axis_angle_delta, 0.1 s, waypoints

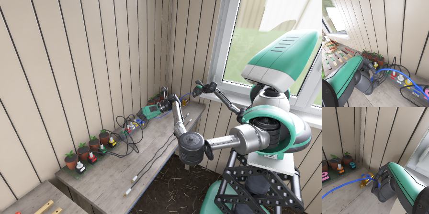R 553 -330 127, 51 4 -86, 42 -88 21, 0, tips 17 40 107, 19 54 108, 7 46 62, -10 43 55, -22 42 50. L 652 217 175, 52 -8 -85, -51 -83 -23, 0, tips 18 -41 107, 19 -53 108, 6 -45 62, -10 -43 56, -22 -42 51. Base. Camera 148 883 734, 43 -75 -50, -86 -52 3

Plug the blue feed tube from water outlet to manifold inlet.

right position: 0.4 -2.7 1.0; rotation: 0.56 -0.54 -0.63 18.0; gripper: 0.0; thumb: 0.2 1.5 -1.0; index: 0.3 -1.4 -0.9; middle: 0.0 0.0 -0.1; ring: 0.0 0.0 -0.1; little: 0.0 0.0 0.0
left position: 3.6 -6.0 0.0; rotation: -0.58 -0.60 0.55 16.5; thumb: 0.2 -1.4 -1.0; index: 0.3 1.4 -1.0; middle: 0.0 -0.1 -0.1; ring: 0.0 0.0 -0.2; little: 0.0 0.0 0.0
base: 0.0 0.0 0.0
